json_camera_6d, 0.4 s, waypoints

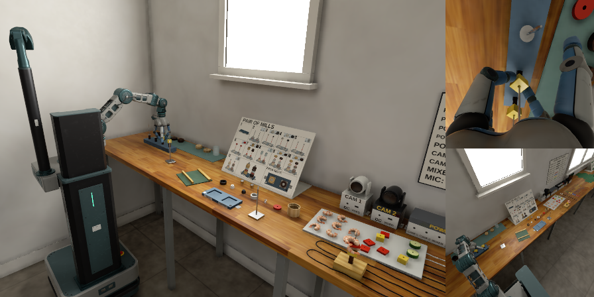R -452 -84 2115, -2 94 33, 99 -3 16, 24, tips 0 -23 157, 109 0 150, 0 20 157, -107 0 150. Base. Camera 1558, 2 -94 -33
{"arm": {"position": [-0.452, -0.084, 2.115], "rotation": [-0.165, -0.328, 0.930, 0.986, -0.033, 0.163], "gripper": 0.024, "thumb": [0.000, -0.023, 0.157], "index": [0.109, 0.000, 0.150], "middle": [0.000, 0.020, 0.157], "ring": [-0.107, 0.000, 0.150]}, "base": [0.000, 0.000, 0.000]}

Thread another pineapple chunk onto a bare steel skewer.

{"arm": {"position": [-0.452, -0.083, 2.116], "rotation": [-0.165, -0.329, 0.930, 0.986, -0.034, 0.163], "gripper": 0.026, "thumb": [0.000, -0.025, 0.158], "index": [0.108, 0.000, 0.150], "middle": [0.000, 0.022, 0.157], "ring": [-0.107, 0.000, 0.151]}, "base": [0.000, 0.000, 0.000]}
